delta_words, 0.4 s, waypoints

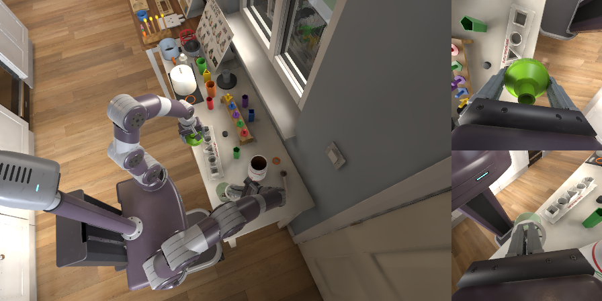R -19 1044 298, -77 57 29, 36 0 93, 10. L -202 1006 551, 0 100 0, -94 0 -34, 83. Base. Camera 1228, -4 90 43, 100 5 0

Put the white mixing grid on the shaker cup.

R left 41 down 9 away 15 tipaway 0 close 10 L left 1 tipaway 0 close 10 B500500500
